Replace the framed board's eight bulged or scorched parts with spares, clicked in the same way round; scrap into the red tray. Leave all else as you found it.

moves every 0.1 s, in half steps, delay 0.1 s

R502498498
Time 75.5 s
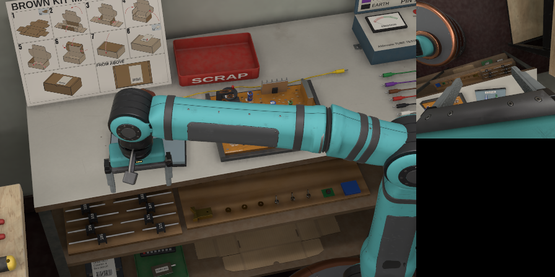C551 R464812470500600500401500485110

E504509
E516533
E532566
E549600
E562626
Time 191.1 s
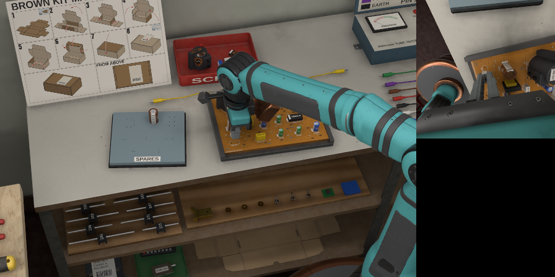C551 R520860545500600500482500598009

R502516498
R502524498
R502528498
R500524498
R500518498
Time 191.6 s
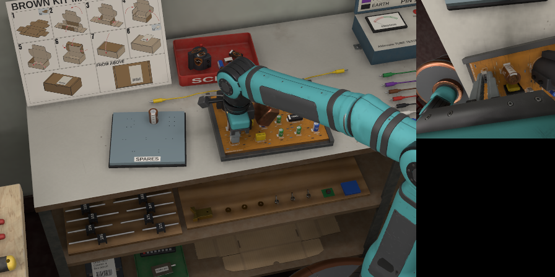C551 R520864545500600500482500598009

hold
R502502500
hold
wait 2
R502510498
R502518498
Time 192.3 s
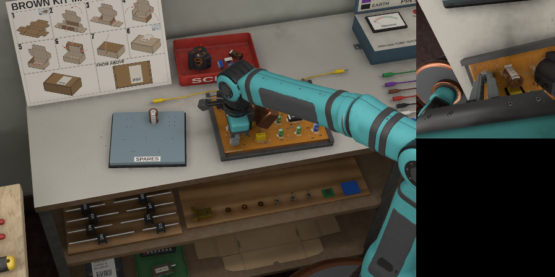C551 R520866545500600500482500598009

R502522498
R502524498
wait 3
R502510498
R502498498
R502494498
hold
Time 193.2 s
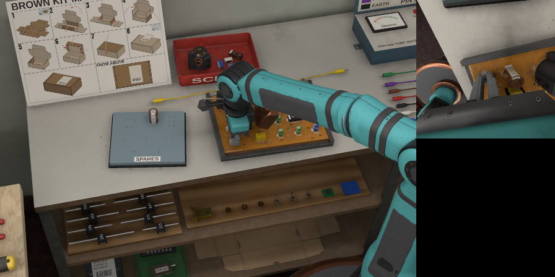C551 R520867545500600500482500598009

hold
R502494498500500500511
hold
hold
hold
R502496498
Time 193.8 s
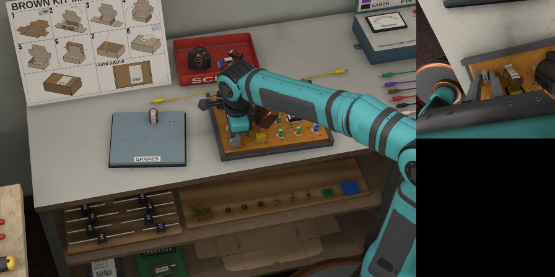C551 R520866545500600500482500598020

R502482498
R502464502
R500436512
R497420526
R496430546
R496454558500500500516
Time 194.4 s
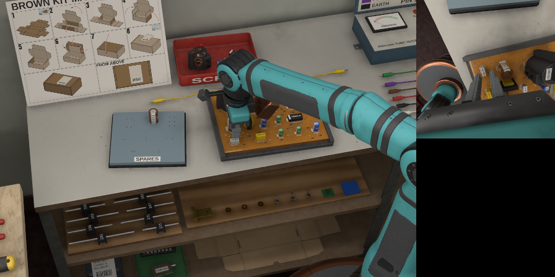C551 R520857547500600500482500598020

R496478556
R497488540
R500494520
hold
hold
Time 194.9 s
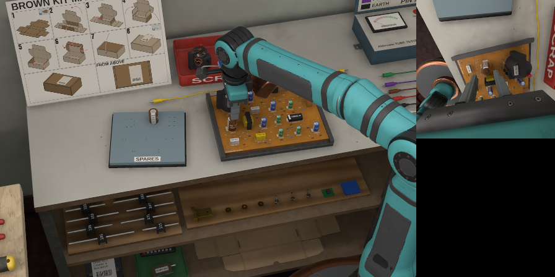C551 R518851558500600500482500598036

hold
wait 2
R502518498
R502540498
R502558498
R500558500
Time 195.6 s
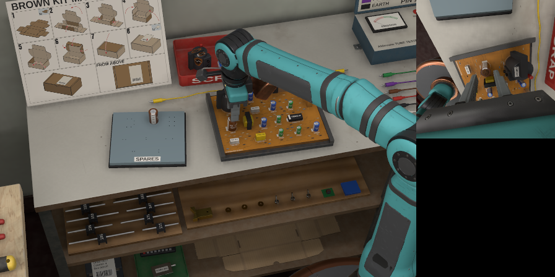C551 R519854558500600500482500598036

R502546498
R502532498
hold
R500504498
hold
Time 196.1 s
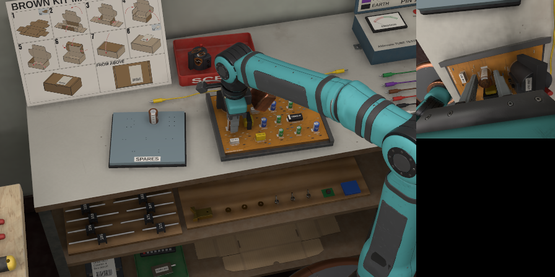C551 R519864558500600500482500598036

hold
hold
R502498498500500500464
hold
hold
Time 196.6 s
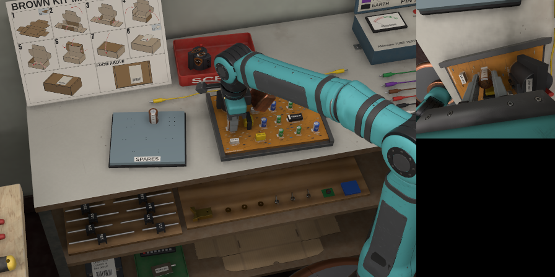C551 R518864558500600500482500598025

hold
R502496498
R502490498
R502480498
R502456500
R501428504
R497412528
R493404560
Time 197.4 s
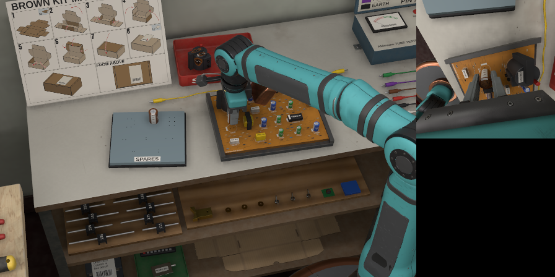C551 R518856558500600500482500598025

R489418598500502500500
R485446625
R481474643
R480492649
R482502649502502500500
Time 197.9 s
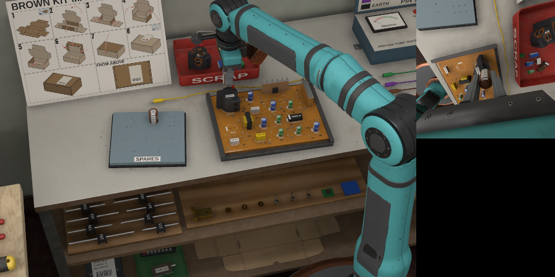C551 R515842584500600499483501599025

R483508649
R483510647502502500500
R482512645
R483516629502502500500
R487522607
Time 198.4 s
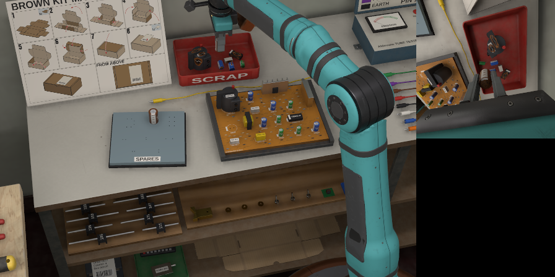C551 R510845618500600500484500599025

R493528570
R496528538
R500518514
hold
hold
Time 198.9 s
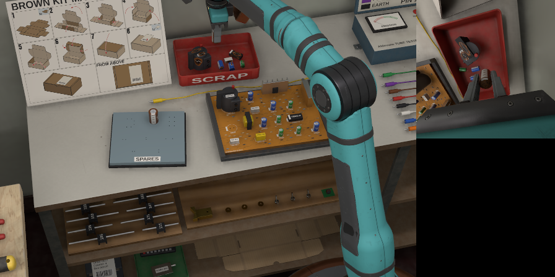C551 R508851631500600500485500599025

hold
R502520498
R502546498
R502568498
R502570498
R503558496
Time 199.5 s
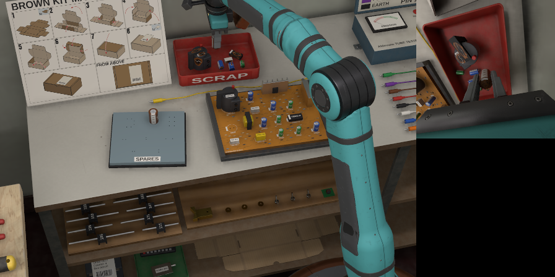C551 R508858631500600500485500599025

R502540498
R502520498
hold
hold
hold
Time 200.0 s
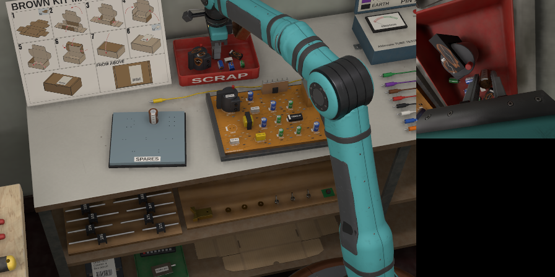C551 R508867631500600500485500599025

R502496498500500500511
hold
hold
hold
R502486498
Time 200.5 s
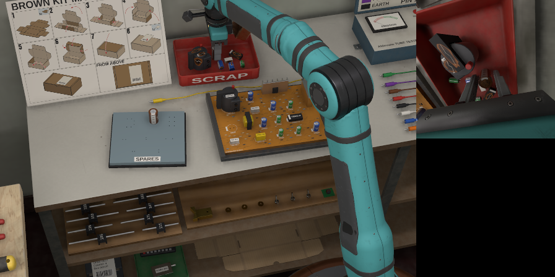C551 R508867631500600500485500599036

R502466498
R501434494
R498400488500498500500
R490392460500490500500
R478406422500478500500
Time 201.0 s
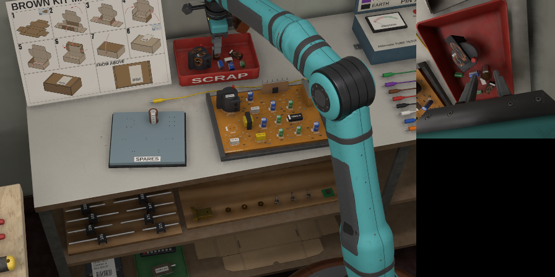C551 R508857630500600500484500599036

R460440390500470500500
R443472375500464500500
R431500373500462500500
R422516379497460501500
R416522383499460502500
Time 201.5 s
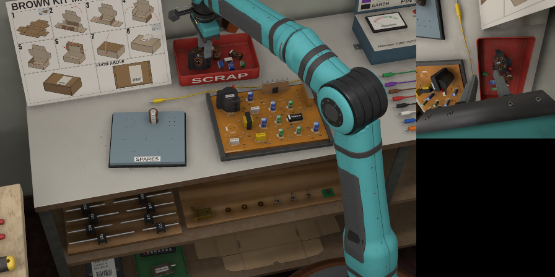C551 R498845607500600501462500593036

R410526387499462502500
R406526389500462500500
R406526391500462500500
R415524397499464502500
R427522407499468502500
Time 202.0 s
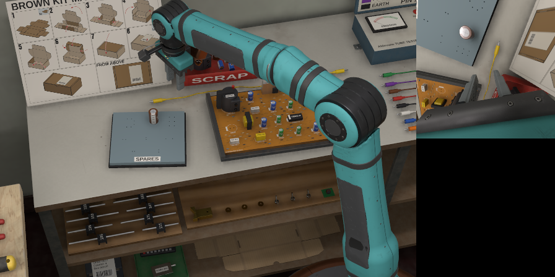C551 R477851582501600501435500576036

R446516426499476501500
R462512448499482501500
R479506468498490501500
hold
R498498494
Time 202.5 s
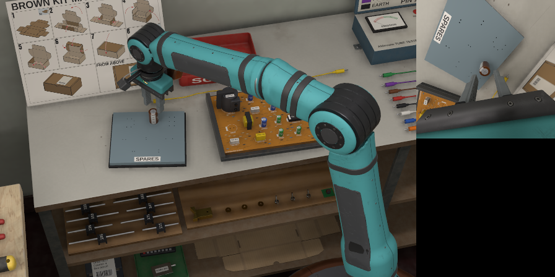C551 R465856566500600500422500563036

hold
hold
R502512499
R502526499
R502540499
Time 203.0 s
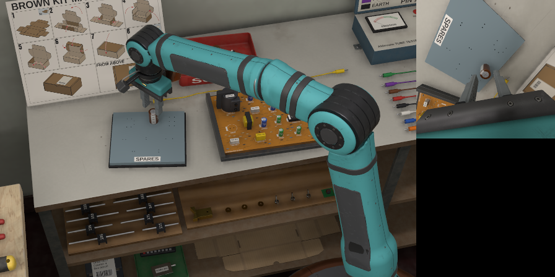C551 R464857565500600500422500563036

R503540497
R503532497
R503520497
R502508499
hold
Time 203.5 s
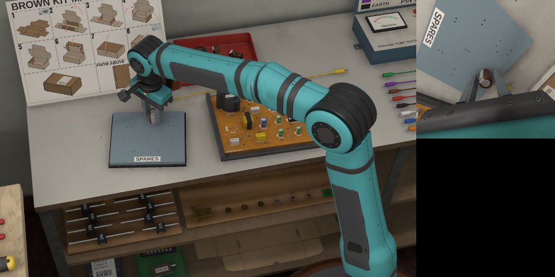C551 R464865565500600500422500563036

hold
hold
R503496500500500500464
hold
hold
hold
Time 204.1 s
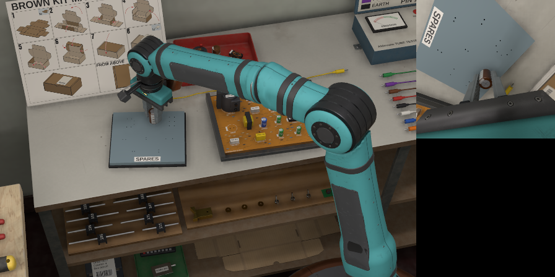C551 R464865565500600500422500563025

R503488497
R509470498501504502500
R536460494501526502500
R582466487500560500500
R623478482500590500500
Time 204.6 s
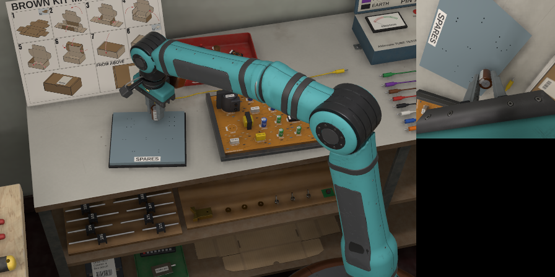C551 R468861565499600500428500570024

R643484478500604500500
R649488480501610498500
R648490480499610497500
R640492481498604498500
R625490482498592498500
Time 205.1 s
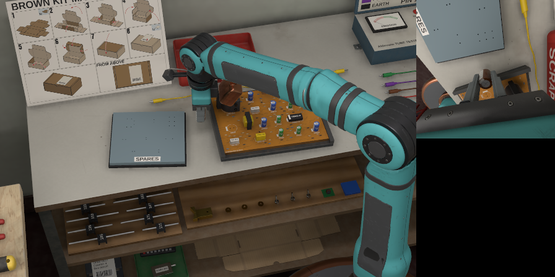C551 R500858561499600500504500600024

R599492486500574498500
R570494489499552498500
R543496494500532500500
hold
R508498498
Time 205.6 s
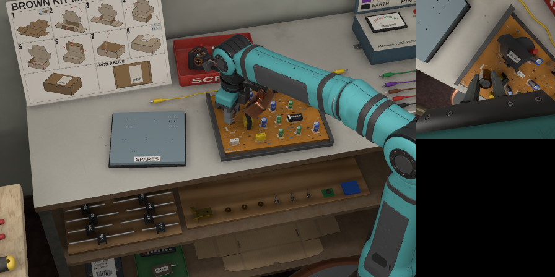C551 R518857558500600500550500587024

hold
hold
hold
R502508499
R502520499
R502528499
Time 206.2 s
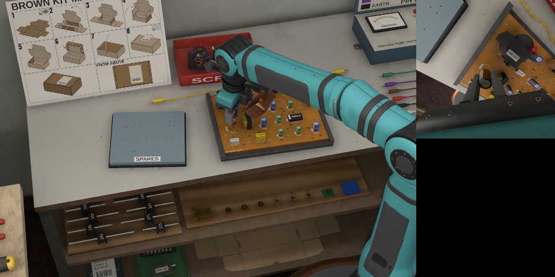C551 R518859558500600500550500587024

R502526499
R502520499
R502512499
R501504497
hold
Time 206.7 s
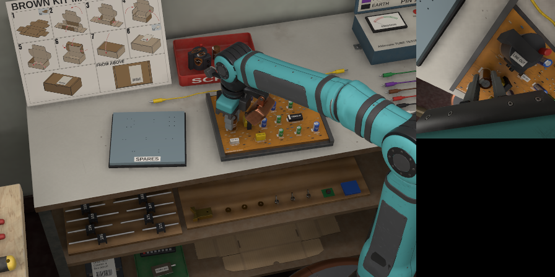C551 R518864558500600500550500587024

R502498499
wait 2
R502508499
R501518497
R501524497
R502526499
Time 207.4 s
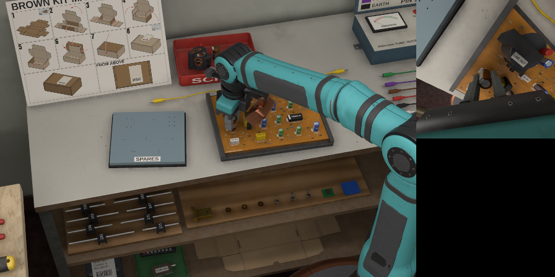C551 R518864558499600500550500587024

R502526499499500498500
hold
hold
R502510499
R502496499
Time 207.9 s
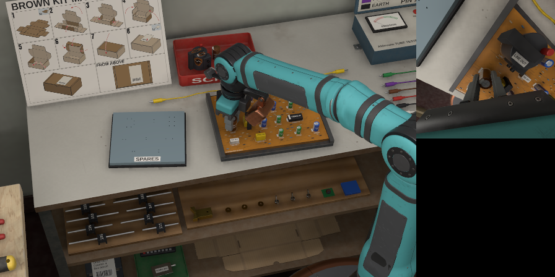C551 R518864558500600500550500587024

R502492499
hold
hold
R502492499500500500511
hold
hold
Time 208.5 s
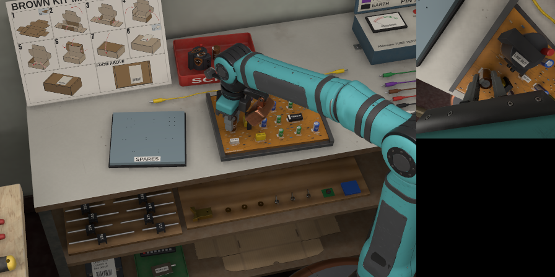C551 R518864558500600500550500587035

hold
R502496499
R502480499
R502460499
R502432499
R503414498
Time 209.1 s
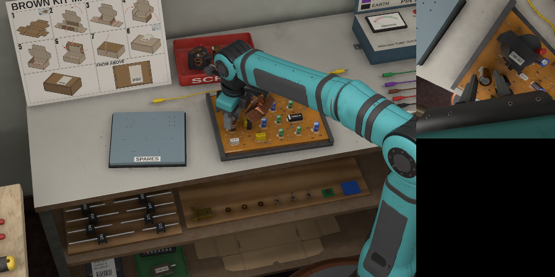C551 R518861558500600500550500587035

R502412499
R502424496500500500540
R501446497500500500540
R502462499500500500540
R502478499500500500540
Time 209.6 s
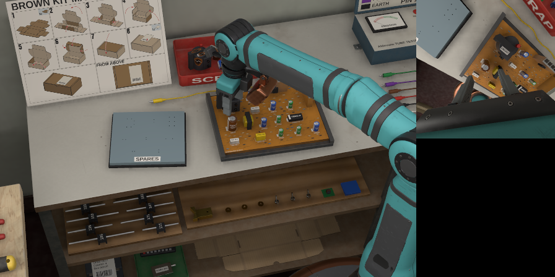C551 R518844558500600500550500587065

R502490499500500500528
hold
hold
hold
hold
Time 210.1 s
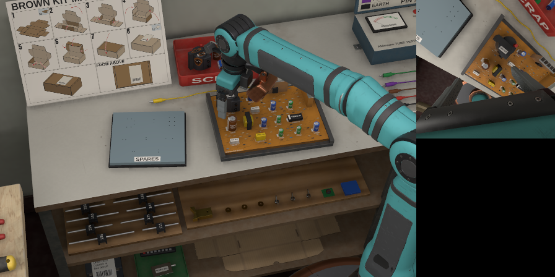C551 R518841558500600500550500587110

hold
hold
hold
hold
hold
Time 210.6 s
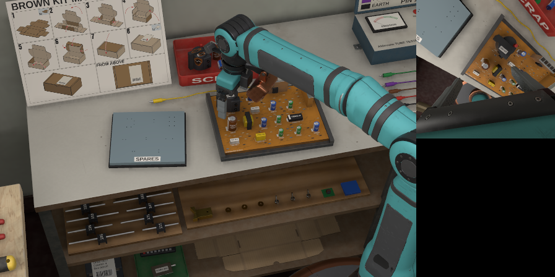C551 R518841558500600500550500587110

done
